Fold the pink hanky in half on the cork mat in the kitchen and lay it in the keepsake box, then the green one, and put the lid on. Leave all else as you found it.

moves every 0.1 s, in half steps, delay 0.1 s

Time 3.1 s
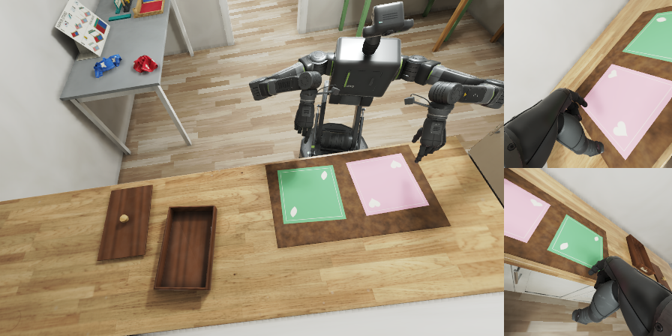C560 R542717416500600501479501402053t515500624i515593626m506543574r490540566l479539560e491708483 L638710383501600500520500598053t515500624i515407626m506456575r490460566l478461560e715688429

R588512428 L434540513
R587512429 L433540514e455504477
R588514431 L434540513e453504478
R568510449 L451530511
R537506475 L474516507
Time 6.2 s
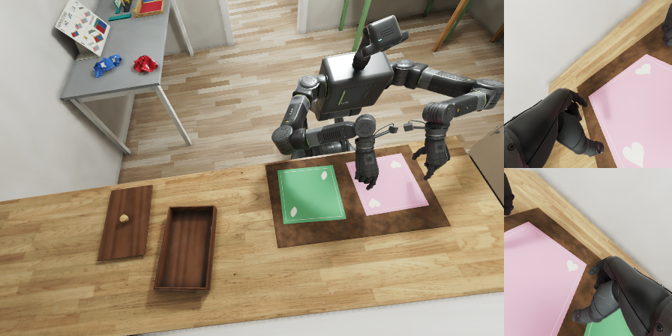C560 R590721362500600500514500401053t515500624i515593626m506543574r490540566l479539560e516705402 L645721370500600500487500599053t515500624i515407626m506456575r490460566l478461560e710690431

hold
hold
hold
R501532502 L502532504
R502566499 L503566501
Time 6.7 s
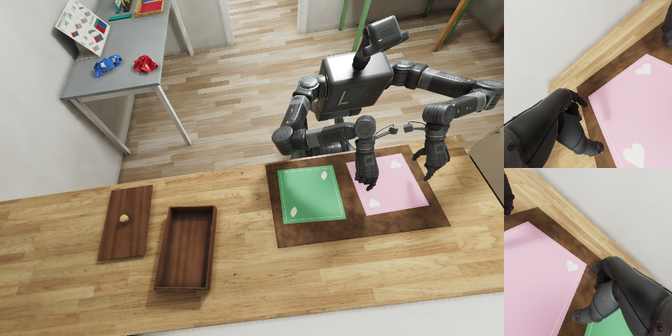C560 R590721361500600500514500401053t515500624i515593626m506543574r490540566l479539560e516705401 L645721369500600500487500599053t515500624i515407626m506456575r490460566l478461560e710690431

R502586499 L503586501
R502574499 L502574499
R501554502 L502556504
R500538504 L500538504
R499518503 L499518503
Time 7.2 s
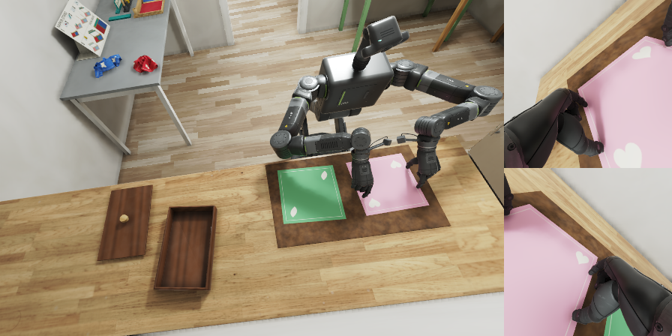C560 R590738361500600500514500401053t515500624i515593626m506543574r490540566l479539560e513714403 L646738369500600501487500599053t515500624i515407626m506456575r490460566l478461560e712699431

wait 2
L499506503
hold
Rt500505500i501496500 Lt500495500i501504500
R501506502
Ri500496500 L498504501t500495500
Rt500506500i500494500 Lt500494500i500506500
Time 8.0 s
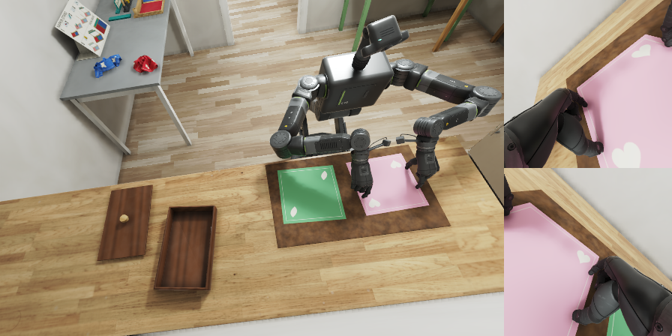C560 R590739361500600500514500401053t515500624i515592625m506543574r490540566l479539560e513715403 L646739369500600500486500599053t515500624i515407625m506456575r490460566l478461560e712700431

Rt500507500 Lt500493500
R499504503i500494500 L499504503i500507500
Rt501502501i501493501 Lt501493501i501507501
Ri501493501 Lt501493501i501507501
hold
Rt500501500 Lt501499500
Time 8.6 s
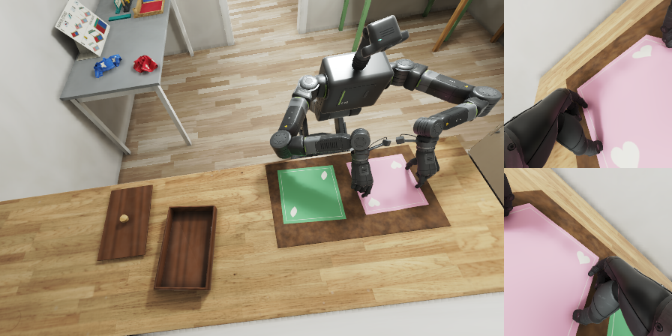C560 R591739361500600500514500401050t515501624i515589625m506543574r490540566l479539560e513715403 L646739369500600500487500599049t515497624i514410625m506456575r490460566l478461560e712700430

Lt500499500
Rt500501500
hold
Ri501500500
Rt501506501i501496500m500500499r500500499l500500499 Lt501495500i501504500m500500499
Rt501511501i501491500m500500497r500500497l500500497 Lt501490500i501509500m500500497r500500498l500500498
Rt501512501i501489500l501500497 Lt501488500i501511500r500500497l501500497
Rt501512500m500500497r500500497 Lt501487500i501512500m500500497r500500497
Rt501512500i500491500m500500497r500500497l501501498 Lt501488500i501511500m500500497r500500497l501499497
